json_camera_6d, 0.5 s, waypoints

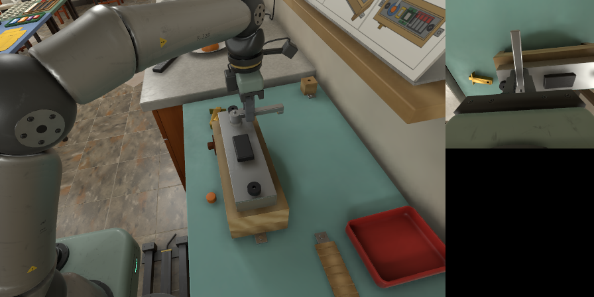R 62 -84 608, 12 69 71, 12 70 -70, 15. Camera 524, -13 -69 -71
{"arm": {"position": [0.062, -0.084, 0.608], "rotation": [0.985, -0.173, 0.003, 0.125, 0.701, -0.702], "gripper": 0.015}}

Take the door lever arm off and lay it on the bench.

{"arm": {"position": [0.056, -0.118, 0.578], "rotation": [0.984, -0.181, -0.004, 0.127, 0.705, -0.698], "gripper": 0.000}}
